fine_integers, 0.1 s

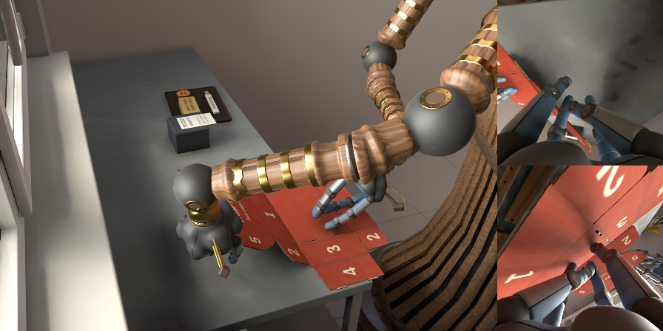R 446 234 810, 67 31 -68, 62 28 74, 0, tips 0 25 163, 33 8 189, -1 34 190, -32 8 189. L 712 464 879, -6 -39 -92, 40 84 -38, 0, tips 0 -26 161, 32 -5 189, -1 -35 190, -32 -4 190. Base. Camera 592 1298 1675, 5 -83 -56, -100 -6 0
44645,23374,80957,13748,21316,9428,0,0,2509,16303,3267,793,18892,-105,3369,18970,-3157,822,18872,71238,46408,87927,6338,29854,-6263,0,0,-2643,16145,3187,-507,18939,-126,-3451,18981,-3215,-353,18981,0,0,0

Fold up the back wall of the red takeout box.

44403,23353,80125,13864,21504,9160,0,0,2956,15955,3408,-905,18994,-105,3204,18943,-3361,-1377,18874,68951,45124,89984,6243,30166,-6987,0,0,-2784,16020,3210,-508,18927,-123,-3259,18971,-3216,-285,18982,6,-13,-5
